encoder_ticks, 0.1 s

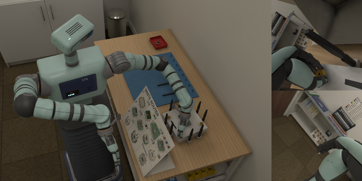R joints 124 32 -101 99 -120 77 -105, 477 41 348, 0 0 -100, 100 0 0, 81, tips 13 -10 103, 18 89 104, 3 90 105. L joints -12 67 0 91 110 -55 -42, 354 497 63, 5 6 -100, -78 62 0, 13, tips 14 -27 104, 18 -52 105, 3 -52 105. Torso joints 322. Base. Camera 1029 -122 1405, -61 28 -74, 40 92 2
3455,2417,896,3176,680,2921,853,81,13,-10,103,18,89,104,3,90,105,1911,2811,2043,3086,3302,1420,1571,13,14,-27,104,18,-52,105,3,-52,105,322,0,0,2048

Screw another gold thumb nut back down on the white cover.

3455,2417,896,3175,680,2921,853,81,13,-10,103,18,89,104,3,90,105,1944,2802,2041,3043,3378,1333,1462,0,13,-37,101,18,-44,102,4,-48,103,322,0,0,2048
